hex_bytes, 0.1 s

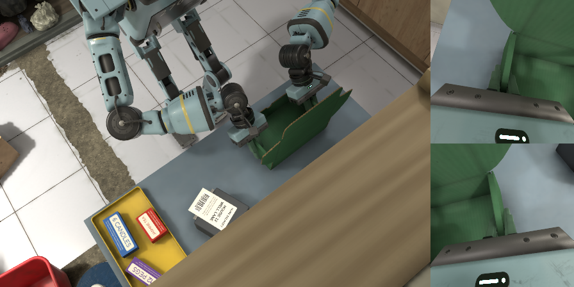R 74 1111 464, 36 81 -46, -79 0 -61, 9. L 255 1109 598, 36 81 -47, -79 -1 -61, 10. Base. Camera 1914, -5 91 41, 100 6 0

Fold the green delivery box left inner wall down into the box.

8228027D2800800800EC98018008007FF7F3802C6B800800800
